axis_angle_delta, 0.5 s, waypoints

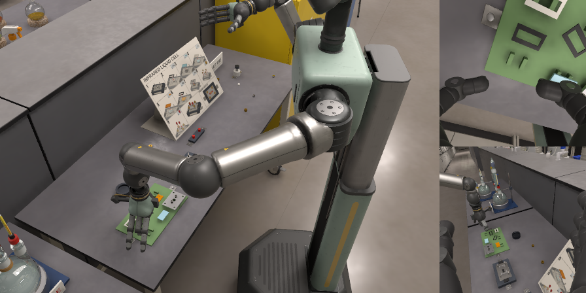R 401 -340 495, 66 74 -7, 74 -67 -5, 126, tips 0 -75 145, 23 74 147, 0 74 147, -23 74 147. L 586 247 64, 0 0 -100, -9 -100 0, 46, tips 0 32 129, 23 -103 129, 0 -31 130, -23 -103 129. Base. Camera 284 1030 1146, 6 -74 -67, -100 -8 0

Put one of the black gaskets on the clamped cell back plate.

right position: 0.1 -0.1 -0.1
left position: 3.0 -1.9 -3.5; rotation: 0.00 0.00 -1.00 17.8; gripper: 4.6; thumb: 0.0 0.0 0.0; index: 0.0 0.0 0.0; middle: 0.0 0.0 0.0; ring: 0.0 0.0 0.0
base: -0.1 0.0 0.0
